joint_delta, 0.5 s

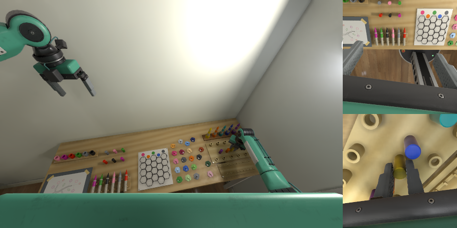R joints 12 29 -10 69 31 -79 34, 526 -466 40, 0 0 -100, -58 -81 0, 19. L joints 119 67 -104 112 105 -97 45, 502 366 599, 0 0 -100, 0 -100 0, 110. Torso joints 923. Base. Head 0 49. Camera 133 0 902, 65 0 -76, 0 -100 0

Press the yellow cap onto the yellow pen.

R501527493586521429471490 B500500500
